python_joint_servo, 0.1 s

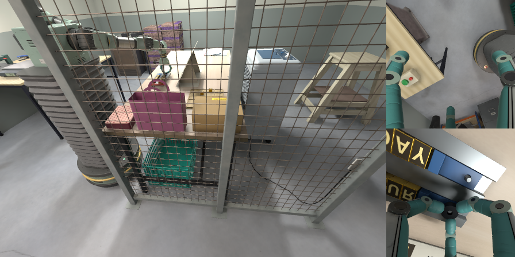R joints 73 46 -88 50 -119 89 159, 577 -472 27, 0 0 -100, 100 -2 0, 23, tips 0 -20 132, 17 9 132, -17 10 132. L joints 91 -15 75 97 -45 -132 55, 468 413 270, 0 0 -100, 0 -100 0, 142, tips 0 82 147, 71 -41 147, -71 -41 147. Torso joints 355. Base. Camera -898 -1015 579, 76 16 -63, 17 -98 -5
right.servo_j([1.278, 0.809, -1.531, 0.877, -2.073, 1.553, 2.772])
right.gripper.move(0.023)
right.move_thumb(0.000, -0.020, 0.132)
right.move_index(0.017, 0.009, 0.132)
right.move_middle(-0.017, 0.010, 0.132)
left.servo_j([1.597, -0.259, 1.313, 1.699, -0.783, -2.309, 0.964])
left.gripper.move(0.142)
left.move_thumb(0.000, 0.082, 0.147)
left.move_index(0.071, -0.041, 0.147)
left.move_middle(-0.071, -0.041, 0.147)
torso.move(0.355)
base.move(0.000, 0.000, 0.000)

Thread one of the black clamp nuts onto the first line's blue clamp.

right.servo_j([1.289, 0.808, -1.555, 0.874, -2.053, 1.546, 2.531])
right.gripper.move(0.027)
right.move_thumb(0.000, -0.023, 0.132)
right.move_index(0.019, 0.010, 0.132)
right.move_middle(-0.019, 0.011, 0.132)
